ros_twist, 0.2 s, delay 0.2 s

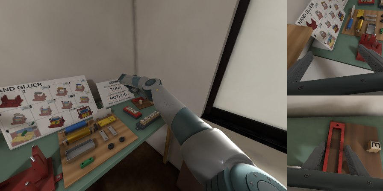R 792 -563 32, -7 -66 -74, -99 11 0, 56. L 611 372 324, 42 -61 -67, -86 -50 -7, 128. Base. Head -38 25. Camera 128 -56 436, 71 -55 -43, -61 -79 0

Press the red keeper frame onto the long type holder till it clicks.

right_twist: {linear: {x: -0.002, y: -0.002, z: 0.001}, angular: {x: 0.00, y: 0.00, z: 0.00}}
right_gripper: {position: 0.016}
left_twist: {linear: {x: 0.000, y: 0.000, z: 0.000}, angular: {x: 0.00, y: 0.00, z: 0.00}}
left_gripper: {position: 0.128}
cmd_vel: {linear: {x: 0.000, y: 0.000}, angular: {z: 0.00}}
head: {pan: 0.00, tilt: 0.00}
